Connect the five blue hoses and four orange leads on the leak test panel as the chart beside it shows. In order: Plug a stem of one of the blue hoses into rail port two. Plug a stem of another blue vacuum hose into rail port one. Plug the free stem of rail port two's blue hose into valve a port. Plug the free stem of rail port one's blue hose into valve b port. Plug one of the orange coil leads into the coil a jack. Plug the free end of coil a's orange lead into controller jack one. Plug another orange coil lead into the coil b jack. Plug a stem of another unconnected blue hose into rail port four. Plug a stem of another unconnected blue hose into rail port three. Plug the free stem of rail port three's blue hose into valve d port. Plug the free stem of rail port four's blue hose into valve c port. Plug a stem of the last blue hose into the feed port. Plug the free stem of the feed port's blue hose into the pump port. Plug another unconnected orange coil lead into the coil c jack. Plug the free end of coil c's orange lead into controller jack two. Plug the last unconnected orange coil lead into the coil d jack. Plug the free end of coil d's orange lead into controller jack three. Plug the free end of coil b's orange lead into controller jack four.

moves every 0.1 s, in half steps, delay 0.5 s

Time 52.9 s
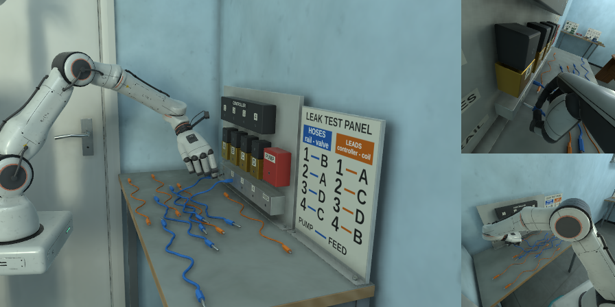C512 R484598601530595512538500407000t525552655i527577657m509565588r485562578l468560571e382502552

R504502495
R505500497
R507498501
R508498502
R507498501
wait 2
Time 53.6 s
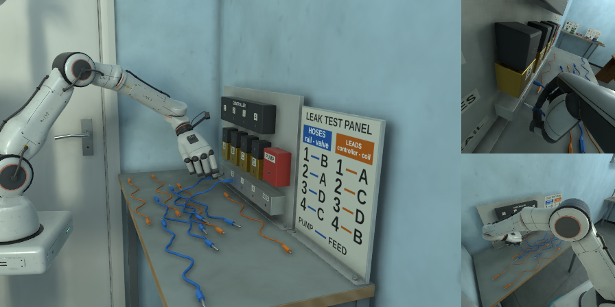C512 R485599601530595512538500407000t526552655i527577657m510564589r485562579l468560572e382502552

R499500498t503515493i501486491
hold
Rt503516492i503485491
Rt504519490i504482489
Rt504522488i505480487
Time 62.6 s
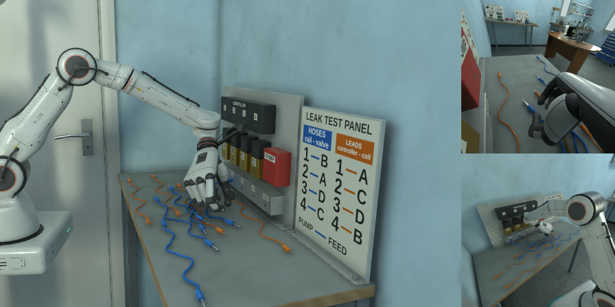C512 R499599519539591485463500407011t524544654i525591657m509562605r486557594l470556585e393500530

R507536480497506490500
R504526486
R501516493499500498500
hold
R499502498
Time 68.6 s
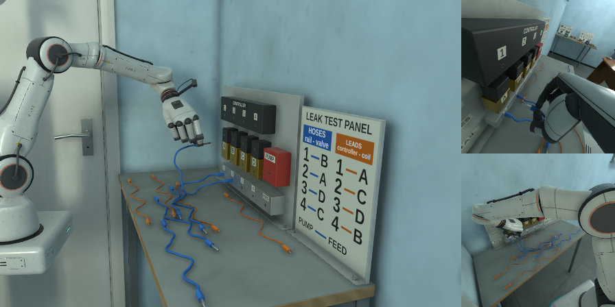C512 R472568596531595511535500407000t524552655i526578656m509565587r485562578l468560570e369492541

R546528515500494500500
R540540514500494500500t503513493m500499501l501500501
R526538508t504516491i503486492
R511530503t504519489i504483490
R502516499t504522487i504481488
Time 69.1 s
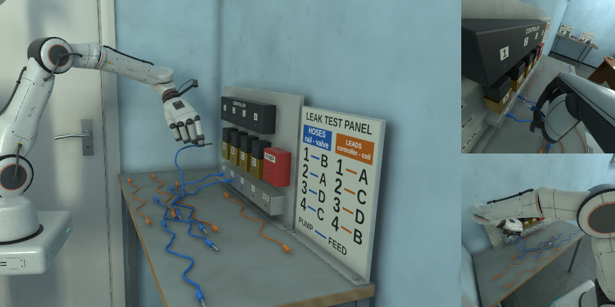C512 R474569597531594512537500407000t524552655i526578657m509565588r485561579l468559571e370493542

Rt504520489i504483490m500501499
Rt503516492i503487493m500501498r500501498l500501499
Rt502513493i502489494r500501499
Rm499500500
R500498500500502500500m500500501l501499501
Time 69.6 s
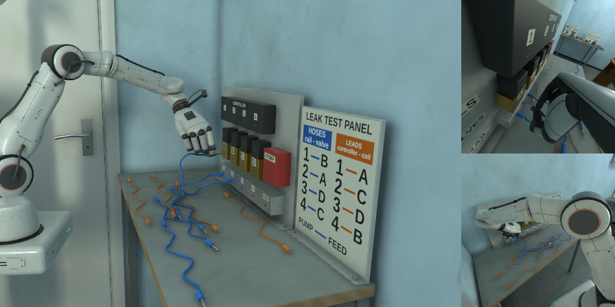C512 R482578601530595513540500408000t525552655i526578656m509564589r485561579l469559572e377497547

R503498501500504500500
R505498501500504500500
R507498501t503513493r500499500
R507498501
R508498502
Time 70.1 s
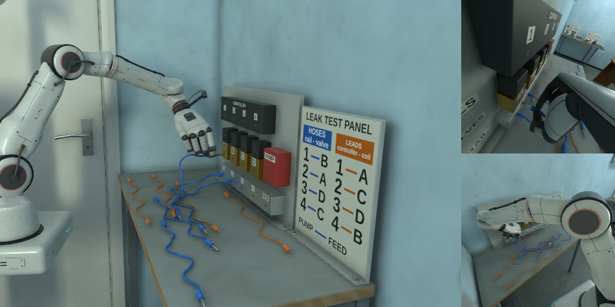C512 R482578600530594513539500408000t525552655i526578657m509565588r486562578l468560571e377497547

Rm500499501
Rt503516491i503486492
Rt503515492i502488493
Rt503513493i502490494
Ri502489494
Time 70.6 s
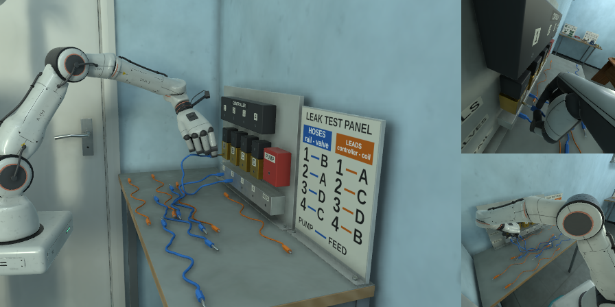C512 R484578601530595512538500407000t525552655i526578657m509565588r486561579l468559572e379499549

R500496500
R503494501500504500500i502490495
R505492501
R508494502
R508496502
R508496502502500499500
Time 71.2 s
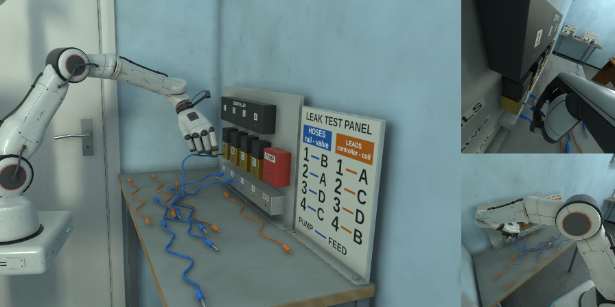C512 R485578602530594512538500407000t525552655i526578656m509564589r486561579l468559572e379499549

R510496501t503515491i502487492
R510496501t504518490i503484491
R510496501t504521488i504482489
R511494503t505523487i505479487
R511494503t505526485i505477485
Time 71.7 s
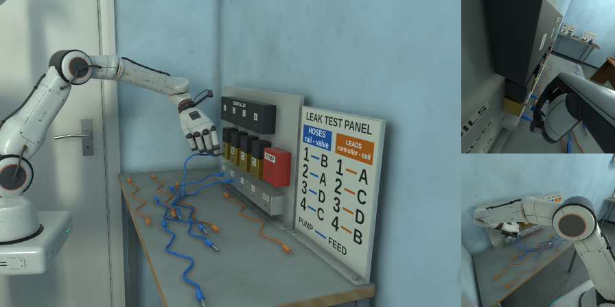C512 R486577603530595511536500407000t525552654i526578657m509564589r486561579l468559572e381501551

R511496503t506527483i506475483
R514496504
R514494504
R514494504
R514494504
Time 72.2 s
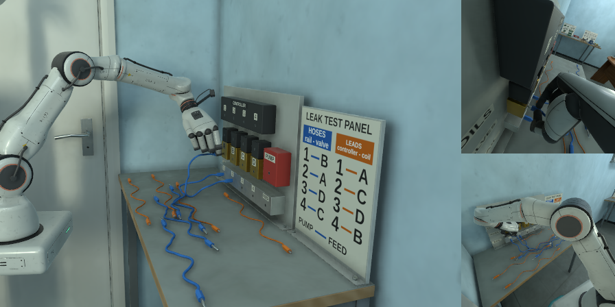C512 R489577603530595512536500407000t524553654i526578657m509564589r486561579l468559572e382502552

R513494502
hold
Rt505526485i506474482
hold
hold
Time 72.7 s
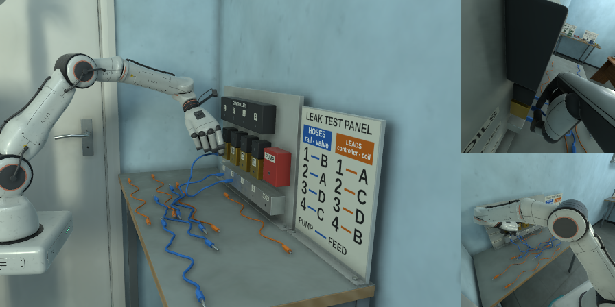C512 R491577604530595512536500407000t524553654i526578657m509564589r486561579l468559572e384504553

R502494499
R496496498
hold
R496496498
hold
hold
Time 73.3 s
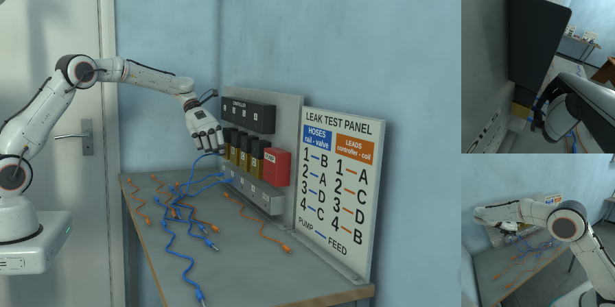C512 R491577604530595512536500407000t524553654i526578657m509564589r486561579l468559572e384504553

R499496498
Rt503520489i504480487
Rt501507496i501493496
Rt500499500i499500500
Rt500498500i500501500
R499498498t500498500i500502500
Rt500497500i500502500
Rt500495500i499507499m500499503r500499502l500499502
Rt500491500i498512499m500499508
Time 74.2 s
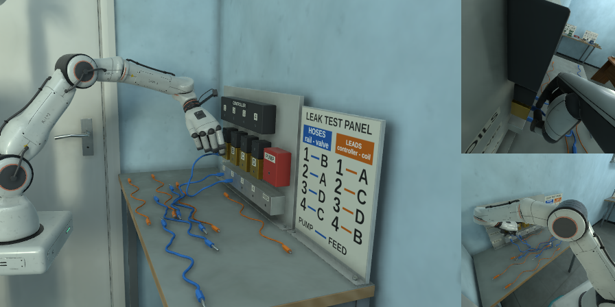C512 R491577604530595512536500407000t524553655i526579657m509564589r486561579l468559572e383503552

Rt501494500i499509499m500498510r500497509l501499506
Rt500497500i499504500m499499510r500498506l502496506
Ri500499500m499500508r500496506l502498508
Ri500499500m500500503r500498505l501499506
Rm500500503
Rr500500503l500500502
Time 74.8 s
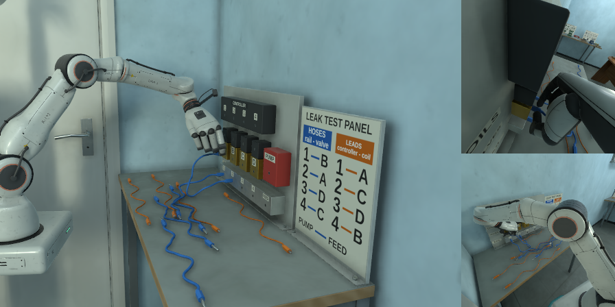C512 R491577604531594512536500407010t524545654i525589656m509562595r486560581l468558574e383503552

Rr500501502
Rm500501501r500501502
Rr500501502l501500501
R496494498
R487480494
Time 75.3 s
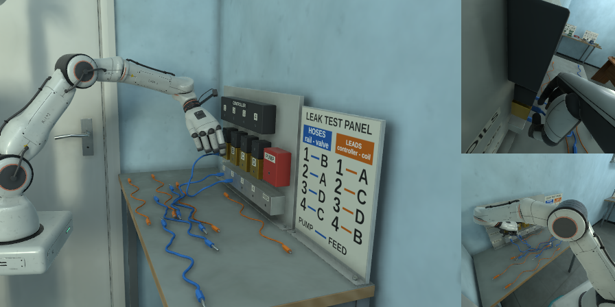C512 R491577604531594512536500407011t524543655i524591657m509561604r486556591l470556583e383503552

R474464487
R454454480
R440452472500502500500t500497500i500503500
R440466451499512503500t500496500
R448484428499526503500
R459502415498536504500
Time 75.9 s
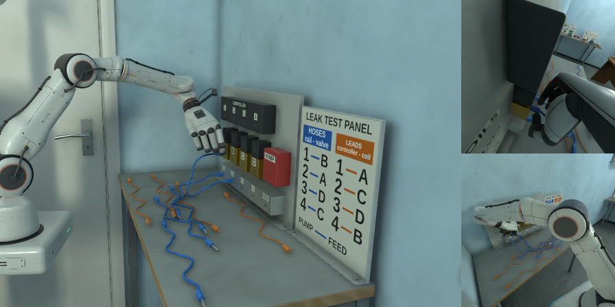C512 R489574604531594512536500407012t524543655i524591657m509562605r486557594l470556585e381501551

R467512410499540505500
R475518411499542505500
R479520406499544505500
R482524407499544505500
R483526406499544505500
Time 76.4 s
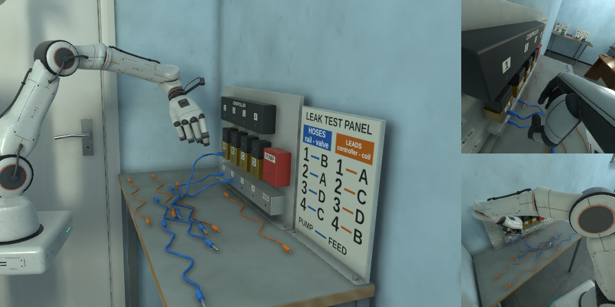C512 R476566593532594510527501404017t524540655i525594657m509562606r486557594l470556585e373494542

R482528407499544505500
R483530406499544505500
R484534410499542505500
R485538412500542504500
R486550418500540504500
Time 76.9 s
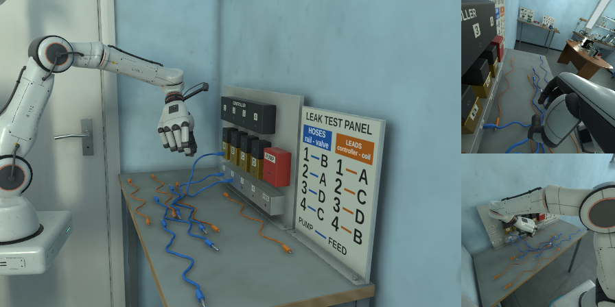C512 R469572566529596497485501401017t524539655i525594657m509562606r486557594l470556585e373492536

R489558428500534504500
R491564452500522504500
R495560480
R496550493500502500500
R498530497
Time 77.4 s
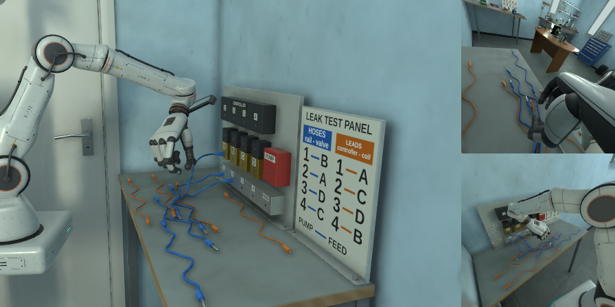C512 R464581542523597488448501414017t524539655i525594657m509562606r486557594l470556585e377492531

R499514498500500500500
R497502499
hold
hold
R500508484500496500500t500505500i500497500
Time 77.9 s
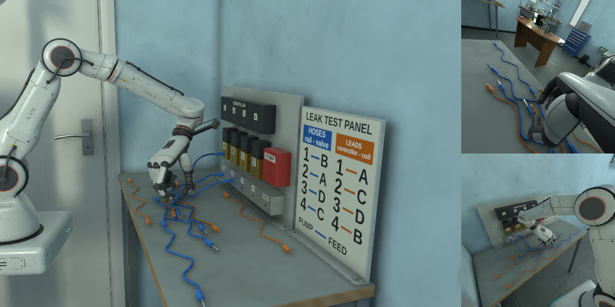C512 R463596533519597485437500422017t524539655i525594657m509562606r486557594l470556585e382494531

R502520467500490500500t500507500i500495500
R502526460500488500500i500495500
R500526463501490497500t500502500i500495500
R500522475499494498500
R499516489t500501500
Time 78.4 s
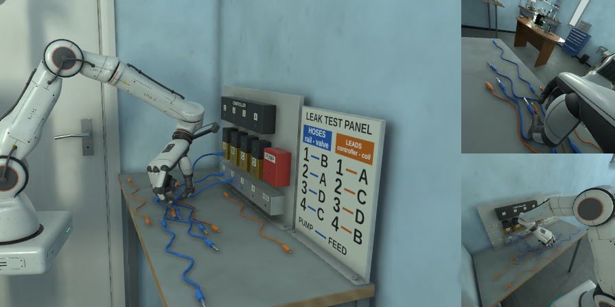C512 R463598533519597485437500422017t524539655i525594657m509562606r486557594l470556585e383495531

R505508501t501503498i501494497m500500499r500500498l500500498
R508506507500500500500t501510496i502487494m500500495r500500496l500500496
R512508509t502514494i503484491r500500496l501500496
R514508513t499496503i499505502m500500502r500500502l500500502
R514508517i498511506m500500503r500500503l500500503
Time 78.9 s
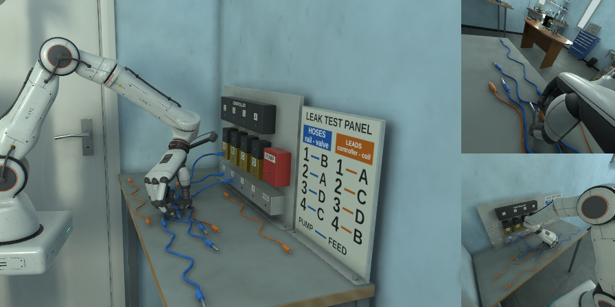C512 R463605525520597486444500417007t524546654i525587657m509562605r486557594l470556585e382494529

R513506518i498512507m500500503
R507510512i498509506m500500502r500500501
R500512509i498506505
R493512511i498505505
R488512511i498505506
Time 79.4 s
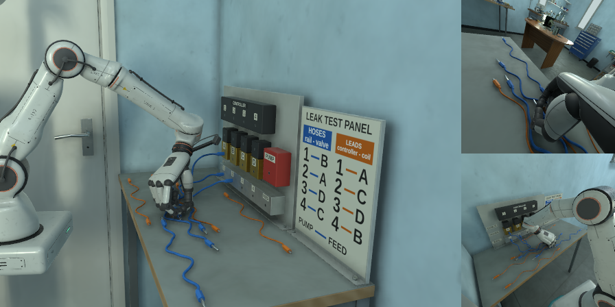C512 R467607527520597486444500417000t525553652i527579651m509562603r486557592l470555583e386496531

R489514509
Ri498505506
hold
Ri498506507
R497514499i498507507
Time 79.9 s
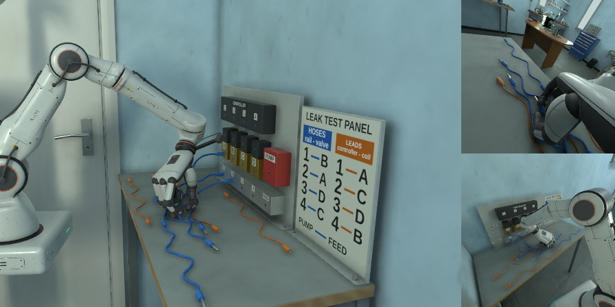C512 R467606531520597486444499417006t524547655i526586654m509562606r486557594l470556584e386497532

Rt500499500i497509507
R497508499503504501500t501497500i497512507
R500498500503510501500i497513506
R499494494500520500500t500498500i497513506
R495496482500530500500i498511504
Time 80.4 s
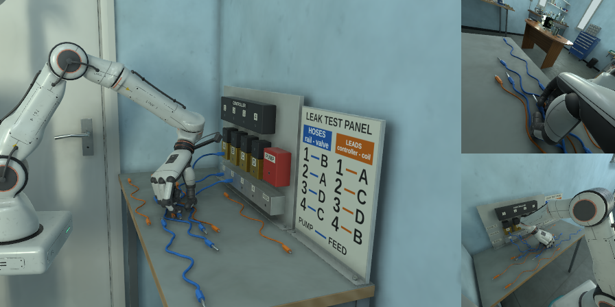C512 R467606531520597486444499417005t524547655i525585655m509562606r486557594l470556584e386497532

R492500474502534499500
R491506473502536499500i499503500
R494510481500528500500i500496497
R497512490500516500500i501492496
R497512495i501492496
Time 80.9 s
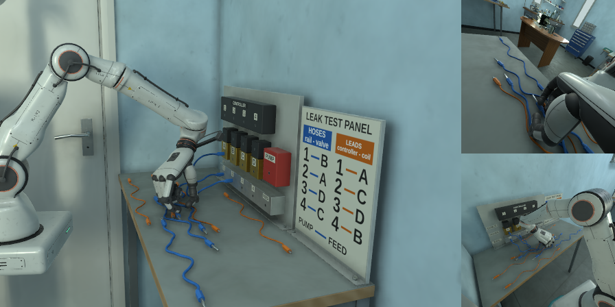C512 R467604531519597484438499422012t525544655i524593659m509562606r486557594l470556584e388498532

Ri501494497
R501502502
R507500505t500498500
R509500504t500503500i500497501
R506502503
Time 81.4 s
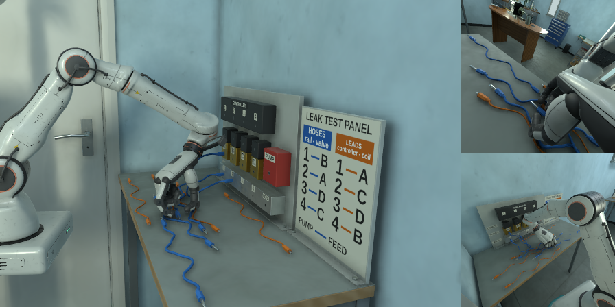C512 R465607526514597480419500441012t524543655i524593658m509562606r486557594l470556584e393500531

R502500503499498498500t500503499i500498499m500500499
R501500506500494500500t501503499i501497499m500500497r500500498l500500498
R499500507502488499500t500503499i500497499m500500496r500501497l500500497
R499502510502484499500t500503499i500497499m500500496r500501496
R495500512500482500500t500503499i501496499m500500497r500501497l501501498
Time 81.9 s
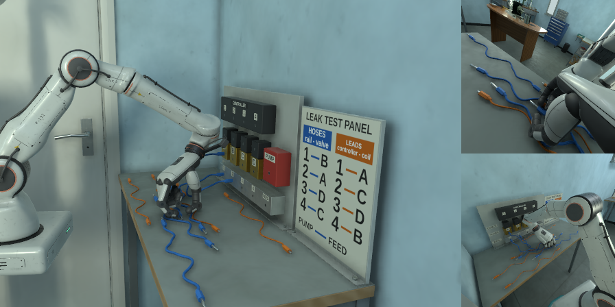C512 R467607527514597480419500441010t524543655i525588656m509562606r486557594l470556584e394501531

R493500511500482500500t499498502i499502502m499500503r500500503l501500503
R492500507500486500500t499496503i499504502m499500503r499500503l500500503
Ri499505502m500500503
Ri500502500m500500502r500499501l500500501
Rt499497501i500499500
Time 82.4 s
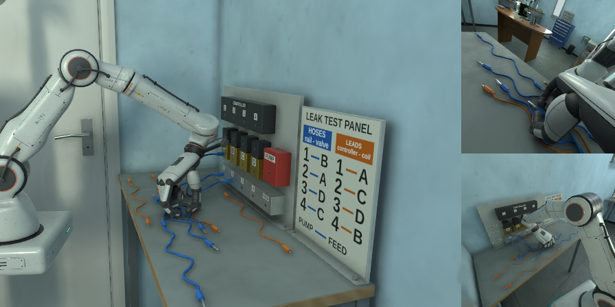C512 R467608529516597482425500434001t525550653i526583655m509562601r486558590l469556582e393501532

hold
Ri500499500
Rt498497501
R498500501500502500500t498496501i500501499
R495500507500508500500
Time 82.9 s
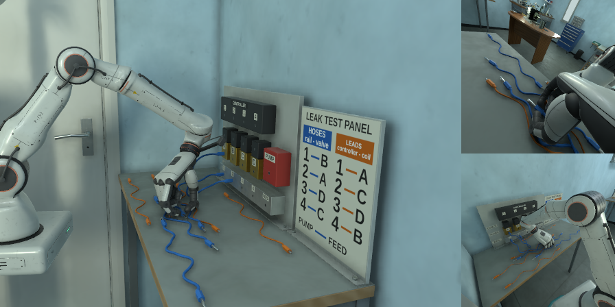C512 R467608531517597483431500428005t525548654i525587657m509561605r486557593l469556585e391499533

R492500509500510500500t499496502
R494500506t499497501
R497500502500502500500
Rt499501500i500499500
Rt500506500i500496501
hold
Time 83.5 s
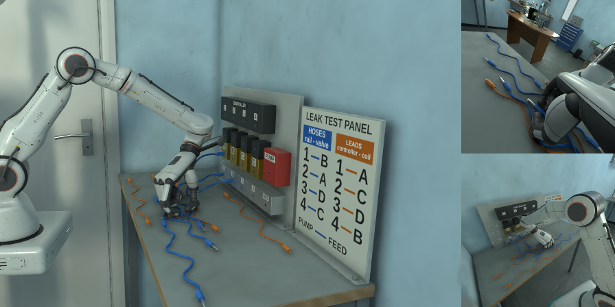C512 R466608532517597483428500430007t524546655i525587656m509561605r486557594l470556585e391500533

Ri500495500
R498502497t500503500i500499500
Rt500503500
Rt500503500
Rt500504500
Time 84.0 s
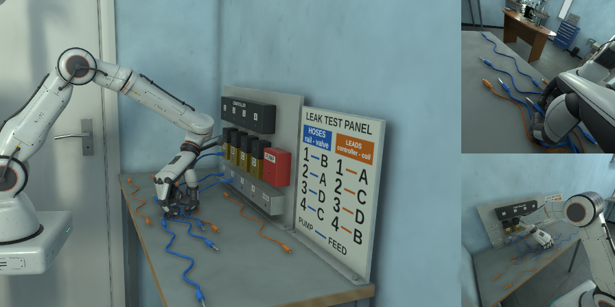C512 R466607533517597483427500431005t524548655i525586657m509561605r486557594l470556585e391500533

Rt500504500
Rt500504499
Rt499504499
Rt500503498i501495498m500501499r500500499l500500499
Rm500500498r500501498l501500498
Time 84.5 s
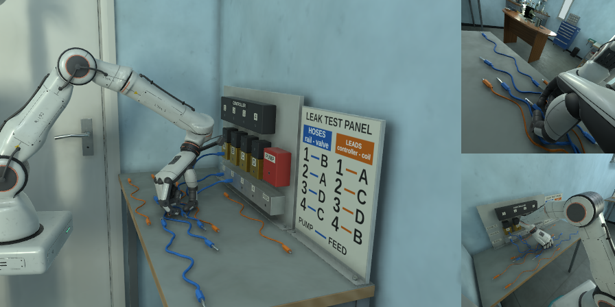C512 R466608533517597483427500431000t525552655i525584657m509561605r486557594l470556585e391500533

Rm500500497r500501497l501500497
Rt500503498i500495498m500500497
Rt500504498r500500498l500500498
Rt500505498i501494498m500500498r500500498
Ri501494497m500500498l500501498
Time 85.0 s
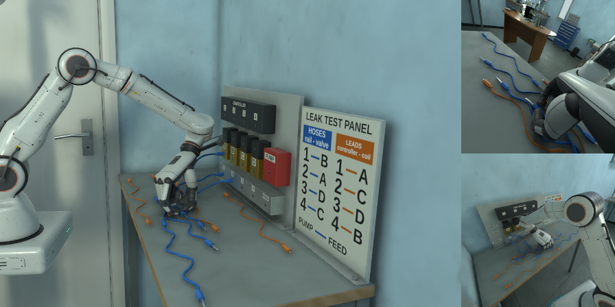C512 R466608533517597483427500431000t525555654i526583657m509562604r486557593l470556584e391500533

Rt500507497i501494497r500501498
R499500498
Rt501508496i501493497m500500499
R499496498
R497488499
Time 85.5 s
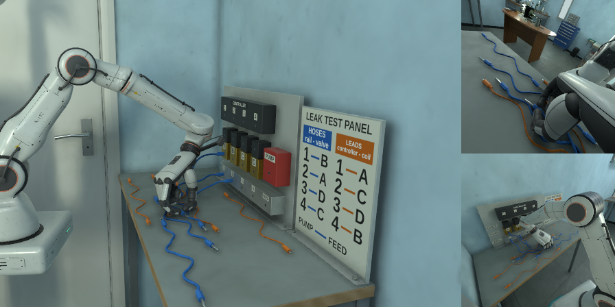C512 R466608533517597483427500431000t525554654i526582656m509562601r486557589l470556581e391500533

R497476502500498500500t501510495i501492496m500500499r499500499l500500499
R493460504500492500500i502491496m500500498r499500498l500500498
R491448505500488500500t502511495m500500496r500501496l500501497
R490448503500488500500i502490495m500500496r500501496l501501497
R492462502498490501500t502512494i502489494m500501496r500501497l501501497
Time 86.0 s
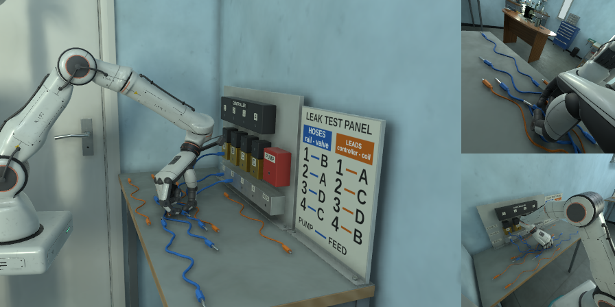C512 R466607533517597483427500431000t524554654i526581656m509562599r486558588l470557580e391500533

R495482503t502513493
Ri502488494
R499500498500500500500m500501499r500501498l500500499
Rm500501498l500501498
Rm500501497r499502498
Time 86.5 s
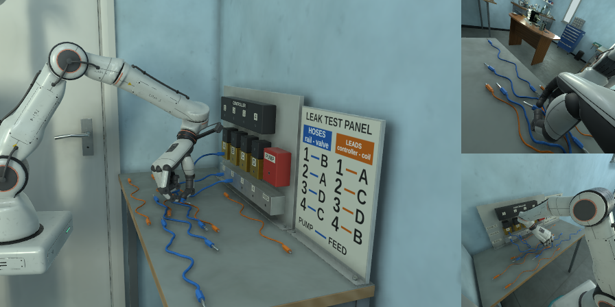C512 R464596534518597484433500426000t524555655i526581656m509562594r486559584l469558576e384495532

R498498501500498500500r499502498
R499492505499494498500
R501484513501486497500
R500474525501476497500
R500464537498466497500
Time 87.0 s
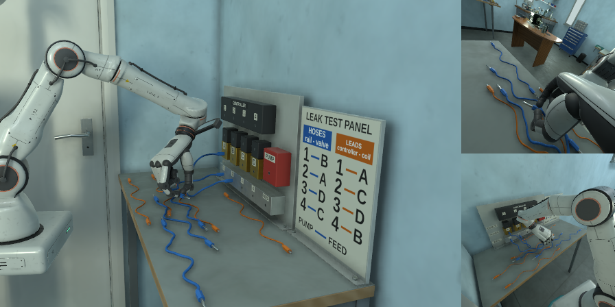C512 R464595534518597484435500424000t524555655i526580656m509564591r486560581l469559574e384495532

R502452547498458497500t502514493l500500499
R505444557498450497500t503517491i503485492
R506442559499448494500t503520489i503482490
R508446558499448494500i503482489l501500500
R508446558499448494500i501481489l501500501
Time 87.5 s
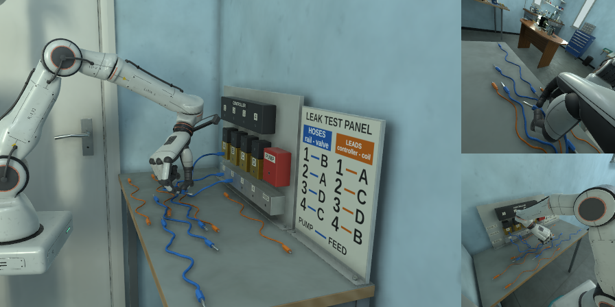C512 R464591539522597486446500416000t524555655i526580656m509564590r485561580l469559573e379493532

R511446560501446495500t503521488i502481488m500499501r500499501
R517448562501446495500i504480488
R525456560501452495500t504522487l501499501
R536476551502462496500i504479487m500500501
R544492542502474496500t504523486
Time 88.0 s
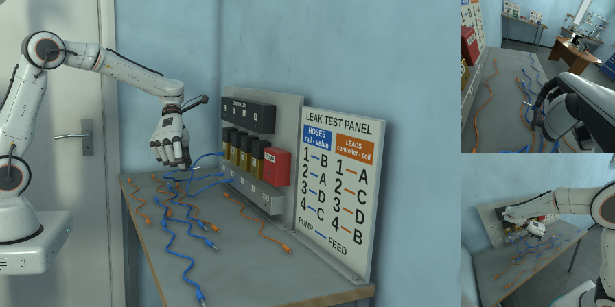C512 R467576556530595497491500400000t524555655i526580656m509564590r485561580l469559572e366489530

R540506526503488498500
R528510512t504524485i504478486
R513508502
R502502496m500500499l500501500
Rt504520488i504481488m500501498r500501498l500501499
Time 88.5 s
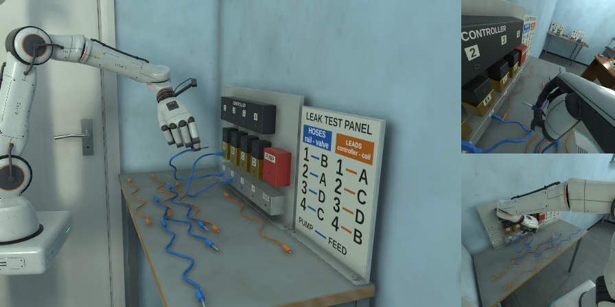C512 R474566572531594510533499406000t524555655i527580656m509563591r486560581l469558573e363488529

Rt503516491i502485491m500501496r500501497l500501498
R508502502t503512493i502488494r500501497l500501498
R530510513501498497500m500500499r500501499
R547522517501496497500m500500501l501500500
R547534517t503514492i503488493l501500501
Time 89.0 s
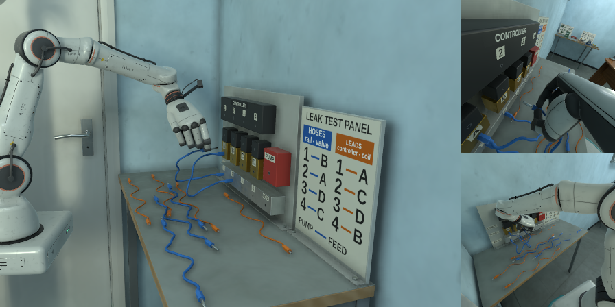C512 R479568575532594512536500407000t524555655i526581656m509563591r486560581l469559573e366489531

R536540514502498499500t503517490i503485491
R518534508t504520489i504482490
R507524501t504522487i504480488r500499500
Rt504523486i504479487
Rt504519489i504483490m500500499r499500499l500500499
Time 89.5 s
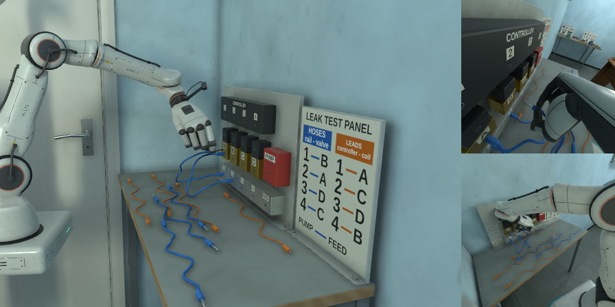C512 R487571578532594513538500407000t524555655i526580656m509564588r486562579l468560571e373492535

R496496498t503514492i503487493m500501498r499501498
Rt501512493i498488493m500500499r500501499
Rt502512493m500500501l501500501
hold
hold
